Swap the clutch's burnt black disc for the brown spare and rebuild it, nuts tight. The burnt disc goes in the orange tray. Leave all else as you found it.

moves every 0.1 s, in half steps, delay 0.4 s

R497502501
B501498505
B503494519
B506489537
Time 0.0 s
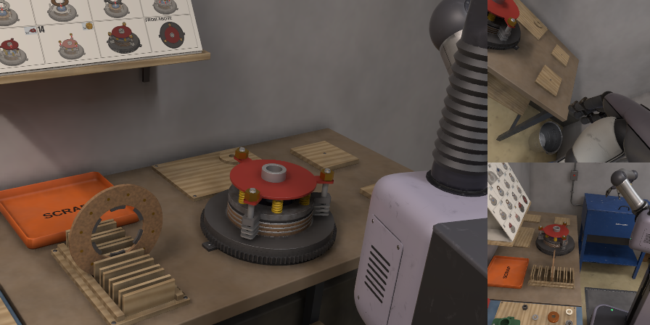C524 R642598504500600500468500595081t513490603i518589604m503590605r489590602e578547479

B509485551
B511482560
B511481563
B510482560
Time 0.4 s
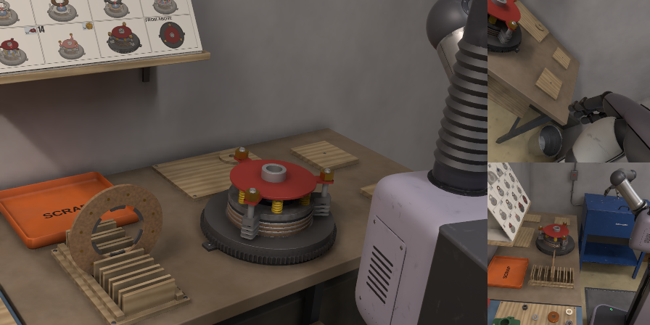C524 R637598510500600500463500593081t513490603i518589604m503590605r489590602e576547481

B509485551
B507490537
B504495519
hold
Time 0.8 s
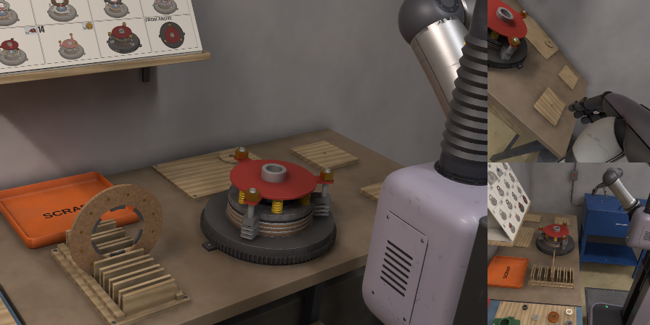C524 R622598528500600500447500584081t513490603i518589604m503590605r489590602e566547488

hold
hold
hold
hold
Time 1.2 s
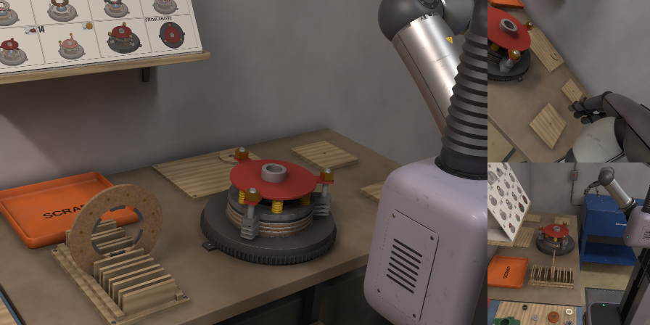C524 R615598535500600500441500580081t513490603i518589604m503590605r489590602e562548492

E496500
E479501
E456502
E440502
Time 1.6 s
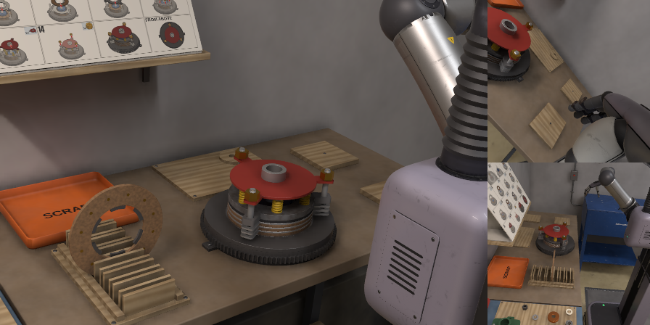C524 R615598534500600500441500581081t513490603i518589604m503590605r489590602e563548492

E445502
hold
hold
hold
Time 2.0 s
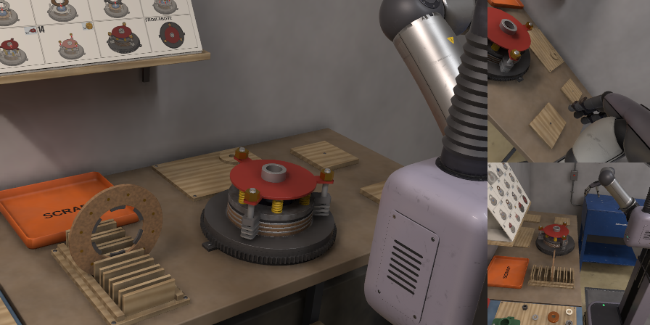C524 R615598534500600500441500581081t513490603i518589604m503590605r489590602e563548491

hold
hold
hold
hold
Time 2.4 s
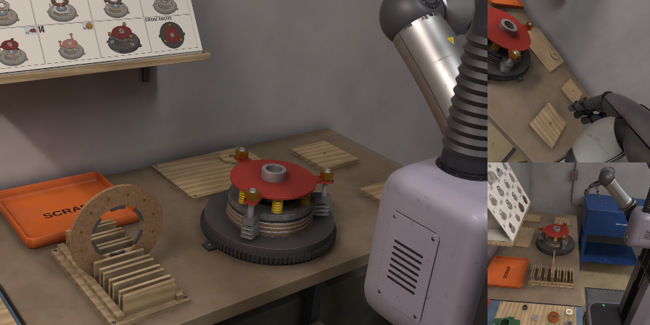C524 R615598534500600500441500581081t513490603i518589604m503590605r489590602e563548491

hold
Ri498500500m500490501r500495501
Ri497500500m500463490r500472498
Ri496500500m501451469r501448478
Ri497500500m502464462r502454460
Rm501484472r500476459
Rm501496488r501494478
Rm500498494r501499493
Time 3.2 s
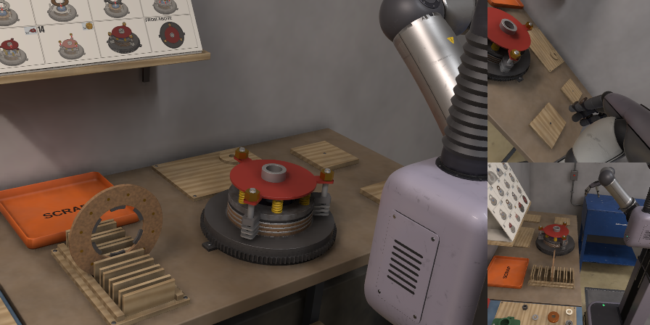C524 R615598534500600500441500581074t513490603i515589604m503563601r490570602e563548491

Rm500500496r501500496
hold
R495504502500498500500
R491510505499494497500
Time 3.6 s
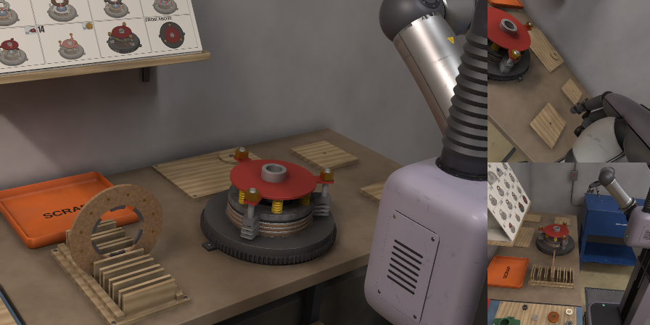C524 R615598534500600500441500581061t513490603i513589604m505537566r491533559e563548491

R485518509497490497500e503494497
R481526516495484496500e504492495
R473532519493480495500e507492494
R467538523492474492500e504492495
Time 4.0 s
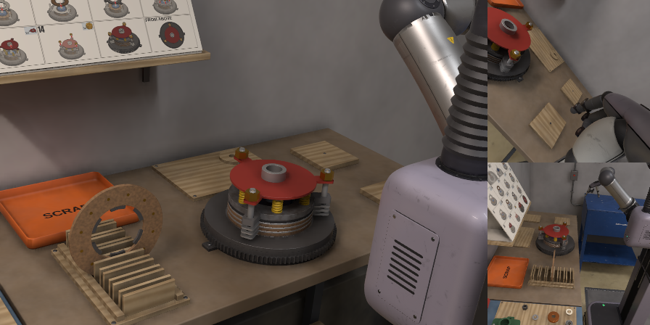C524 R615598534500600500440500580061t513489603i513589604m505537563r492534556e563548492

R457544526493468491500e502492494
R447550528494462489500e502492494
R438554531496456490500e503492493
R426558532498450490500e501494492
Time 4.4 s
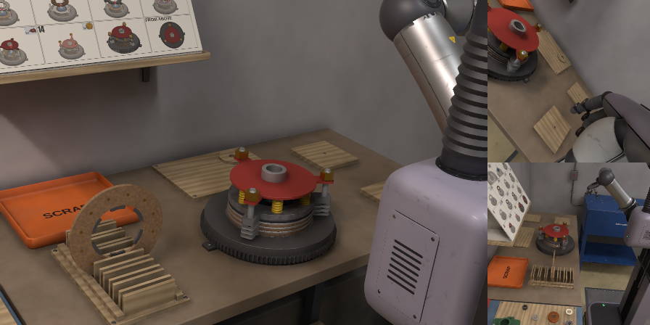C524 R612602537503600497433504574061t513489603i513589604m505537563r492534556e563548491

R413560533499444491500e501492492
R398562533502438490500e500492489
R383560532506432492500e498490488
R367558528509428493500e497490486
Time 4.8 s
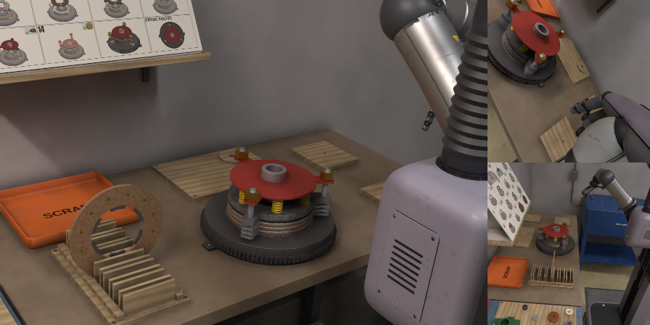C524 R602612542511599495416512552061t513489603i513589604m505537563r492534556e563547491

R350554523515424495500e496488483
R332546513520420499500e497488481
R316538504523418503500e496486479
R305528491527420509500e499486480
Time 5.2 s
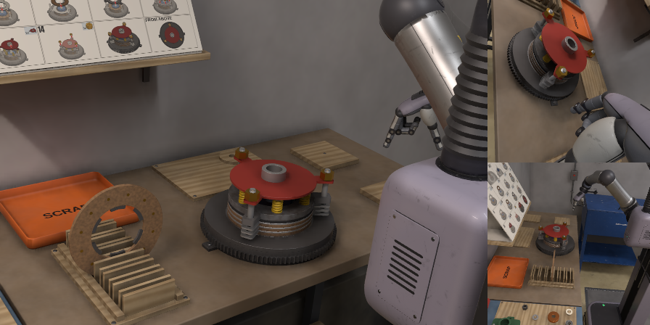C524 R586621547517599501404516521061t513489603i513589604m505537563r492534556e562547490

R303526475524434516500e508484486
R315528456515460528500e525482497
R335528438498492536500e549478514
R367522424486516540500e577474528
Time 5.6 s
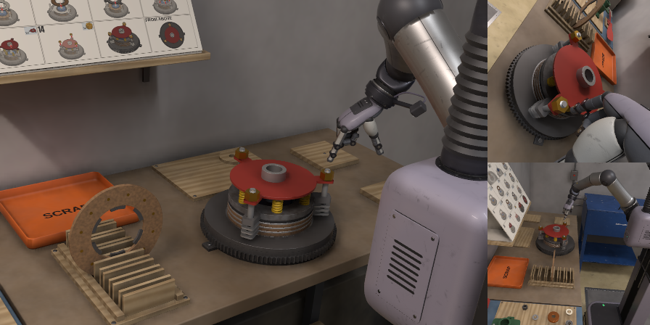C524 R557629550513597519404517476061t513489603i513589604m505537563r492534556e561546488

R404510413484522534500i499521495e610468532
R444498406494514521500i499545494e638466526
R482484406513502512500i500545492e657472519
R511456420529492514500i501509497e671480510
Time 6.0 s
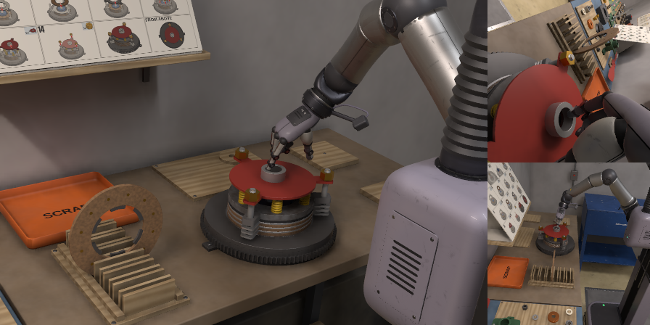C524 R528633543493596528410505458046t513489603i514560608m505537563r492534556e568544491

R516434429540486519500i500496502e670494501
R506418438543492522500
R497412466535514525500i500496502e637528498
R500426511513548525500i500498501e605538507
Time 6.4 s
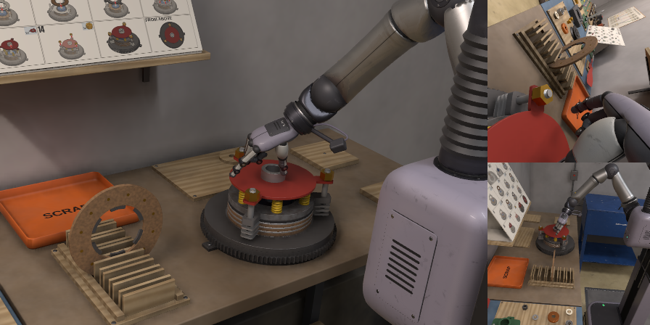C524 R518631528482594529407493464066t513488603i513596600m505537563r492534556e591540495

R513450557487582527500e574542515
R529478588463604526500e548542520
R543500596451612525500e535540521
R556514590448612522500e529538519
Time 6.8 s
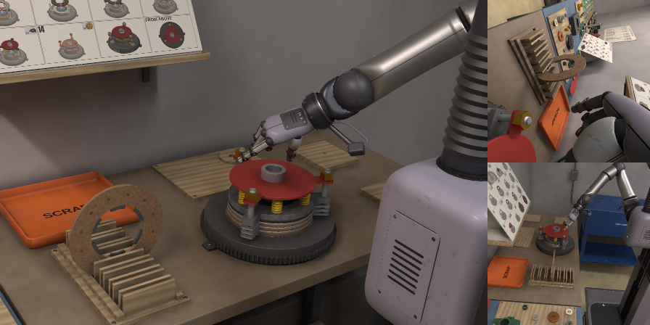C524 R520617519471582549408490463062t513489603i513590603m505537563r492534556e615544497

R564524576449608520500e525536517
R569528563452602517500e524534514
R568532550457594515500e523532512
R565530537463584511500e521530511
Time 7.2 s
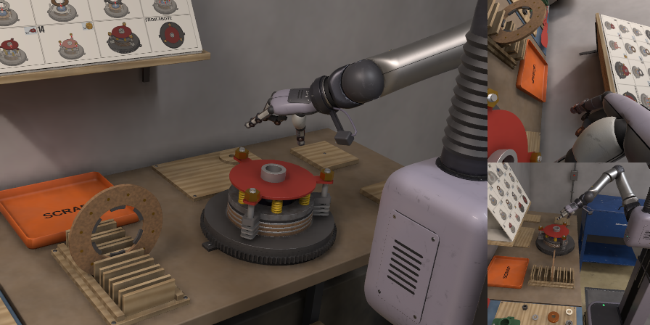C524 R527613535490590542409474533061t513489603i513589604m505537563r492534556e621552502

R560530527468574509500e518526508
R555526518472564506500e517522505
R547524511477554503500e516518502
R538518507482544501500e514516502
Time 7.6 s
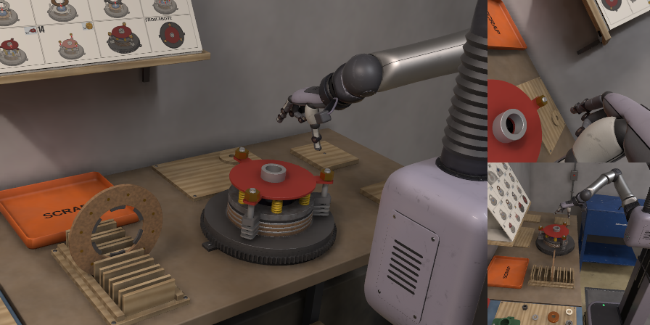C524 R540617544498598519447483583061t513489603i513589604m505537563r492534556e624558505

R528514505487534499500e513512501
R518512503489524500500
R510508502494514500500
hold
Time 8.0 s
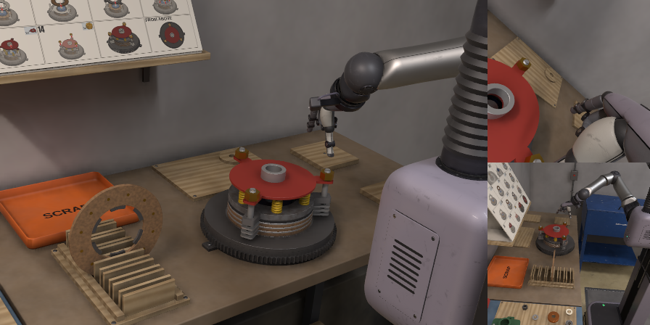C524 R548621545499600506476494597061t513489603i513589604m505537563r492534556e626561506

hold
hold
hold
hold
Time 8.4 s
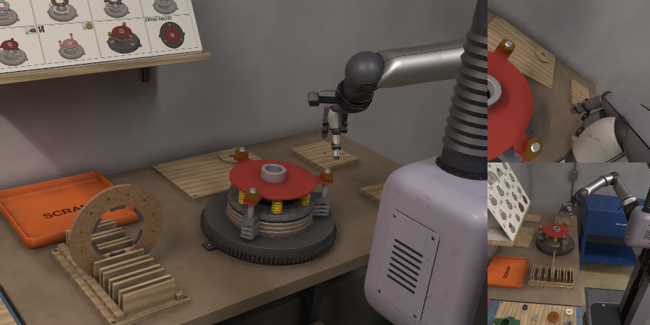C524 R552622546500600500490500599061t513489603i513589604m505537563r492534556e626563506

R495504502
R492504503
hold
R493504501
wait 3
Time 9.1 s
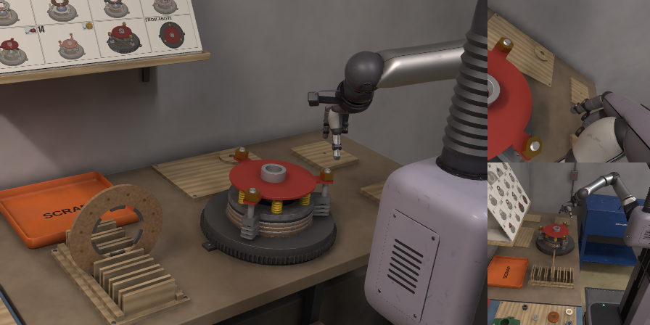C524 R552622546500600500490500600061t513489603i513589604m505537563r492534556e625562507

R495520496t500508501i500492501
R495538491t500512501i500488501
R494554489t500513501i500488501
R496556490t500512500i500487500
R497554492t500512500i500487500
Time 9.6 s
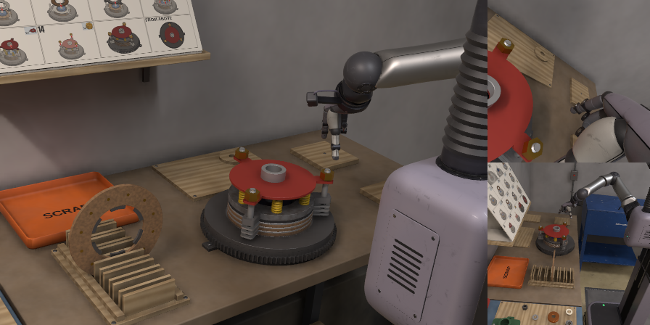C524 R551623546500600500490500600058t513491604i513587605m505537563r492534556e625562507

R497546497t500507500i500493500
R496532500t500512499i500490499m500500499r500500499
Rt500501500i500497500
Rt500502500
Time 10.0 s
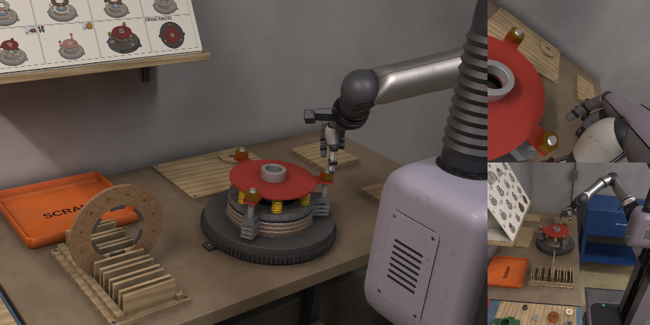C524 R551632544500600500490500600033t513508605i513569605m505537563r492534556e623564509

Rt501508499i501491499
Rt502523495i503477494m500500498r500500498
Rt504535487i505465485m500500497
Rt503533484i505463480r500500497
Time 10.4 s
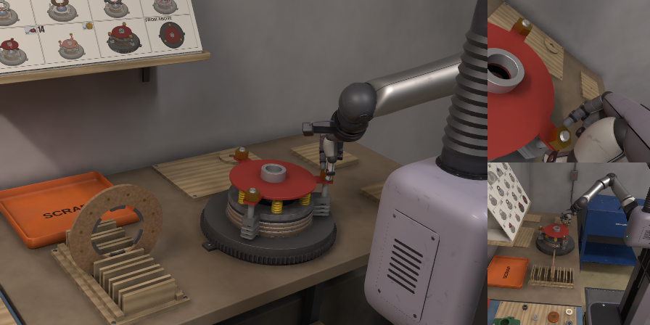C524 R551636544500600500490500600024t513514604i513563605m505537562r492534555e622565509

Rt504531483i506463479m500500497
Ri506466480r500500498
R498508495t504528483i506465479m500500497r500500498
Rr500500498
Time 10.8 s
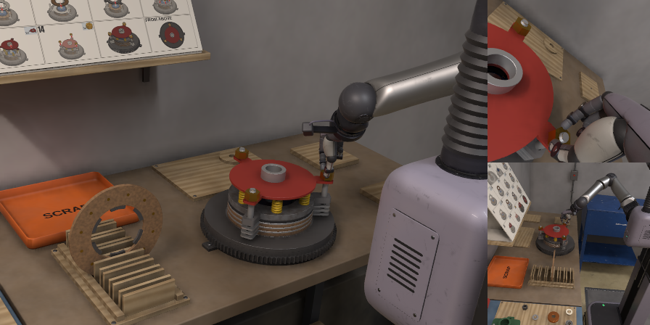C524 R551635544500600500490499600002t514531601i514553603m505537559r492534553e622564509

Rt504528483m500500498r500500498
Rm500500498r500500498
R498508495496492498500
R498508495497456497500e550530488
R500510496497414497500m500501498r500501499e583552478
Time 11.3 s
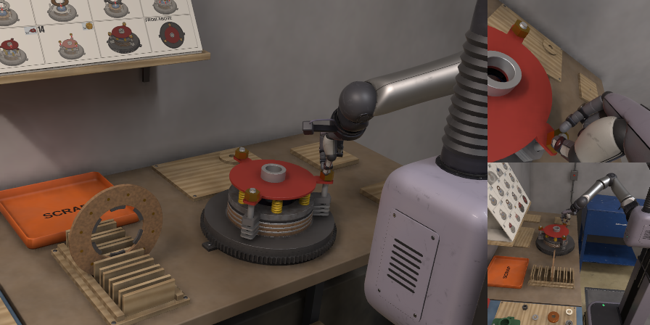C524 R551635544499600501490499600001t514531602i514553604m505537555r492534550e623564509

R500510496499388497500e592560471
R498510495498382499500e576558473
R494510493498386499500e553550481
R494510493498390499500r499501499e532540490
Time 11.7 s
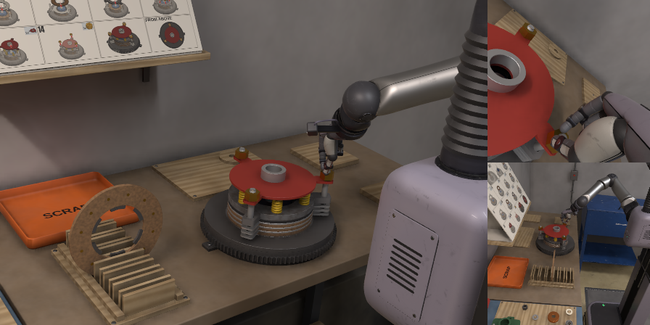C524 R551635544500600500469500595001t517531602i513553604m505537554r492534548e628568508

R493510495500400500500t499527484i507466479e513530499
R494510500500430500500t501519491i505475488m500500502r500500501e506522502
Rt500498501i501498499m500499506r500499504
R494510500500486500500t498483502i499515501m500499508r500499506
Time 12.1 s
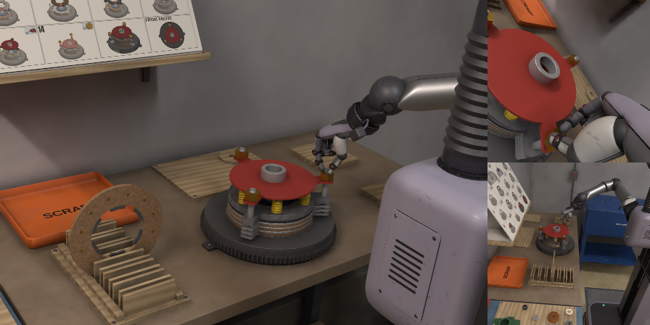C524 R551635544500600500416500555002t515531602i513552604m505538552r492535547e637576505

Rt498480502i499519501m500499507r500500506
Rt499478501m500500504r500499505
Rt500483500i500506500m500500502
Rt500497500
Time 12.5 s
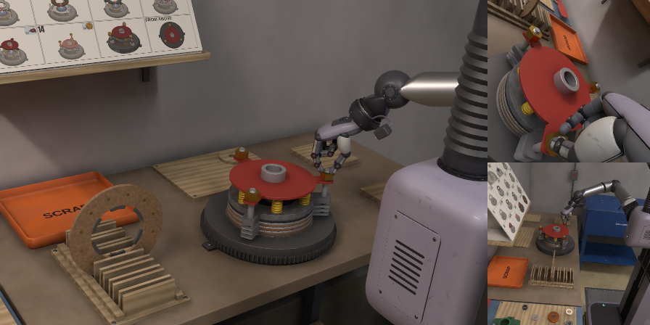C524 R551634543500600501404500527005t514527603i514553604m505537558r491534551e637578506

Rt500503500m500500501
hold
hold
hold
